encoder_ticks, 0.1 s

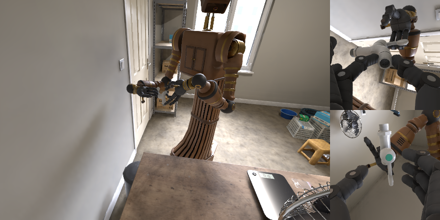R joints 17 2 78 -82 104 5, 493 -26 1072, -24 97 8, -97 -24 -4, 52, tips 0 -36 145, 23 34 147, 0 34 147, -23 34 146. L joints 7 16 126 -108 93 -64, 466 92 1130, 21 -83 -51, -25 -55 80, 17, tips 0 18 144, 23 -77 145, 0 -16 146, -23 -78 145. Torso joints 871. Camera 1022 770 1491, -55 -68 -49, -79 61 4
2244,2069,2941,1114,3231,2102,52,0,-36,145,23,34,147,0,34,147,-23,34,146,2132,2227,3478,816,3107,1316,17,0,18,144,23,-77,145,0,-16,146,-23,-78,145,871

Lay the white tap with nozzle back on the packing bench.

2235,2102,2926,1174,3209,2088,52,0,-35,145,23,34,147,0,34,147,-23,34,147,2141,2294,3463,823,3110,1241,2,0,2,138,23,-77,146,0,8,135,-23,-78,145,871
